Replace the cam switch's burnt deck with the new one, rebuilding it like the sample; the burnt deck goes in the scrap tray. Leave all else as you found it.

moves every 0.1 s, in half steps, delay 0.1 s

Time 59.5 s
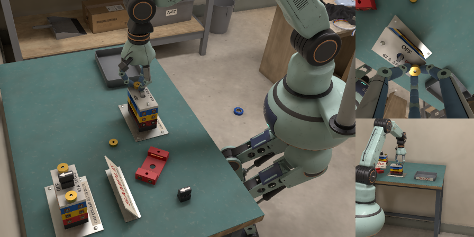C542 R483670472500600499422500563019t500483647i513513647m485508646e561575496

R501502498500380500500
R501502498500382500500
R503502499500380500500
R503502499500380500500
R503502499500382500500
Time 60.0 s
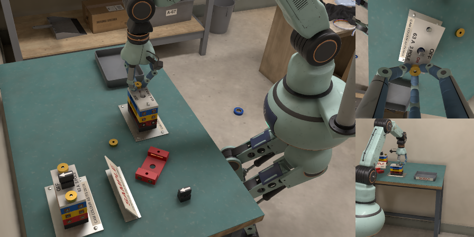C542 R483669472500600499409499459019t500483647i514511647m486509646e561575496

R503502499501382498500i491485493m511497495
R503502499501380498500
R503502499500380500500
R504502500500382500500
R504502500500382500500
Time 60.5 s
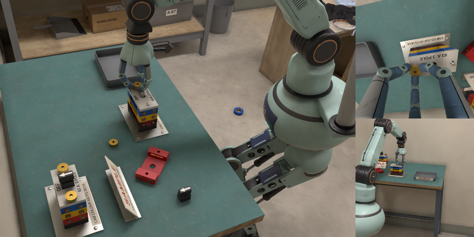C542 R483669472500600500484500401019t500483647i515509647m485509646e560576496

R504502500500382500500
R504500500500382500500
R504500502500380500500
R504502502500380500500
R504500502500382500500
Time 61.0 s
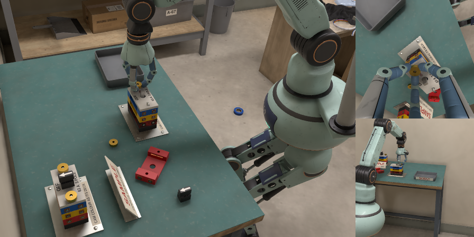C542 R483669472500600500581500441019t500483647i515508647m485509646e561576496

R504500502500390500500
R501502503500428500500
Ri489489493m511496495
R501500503
hold
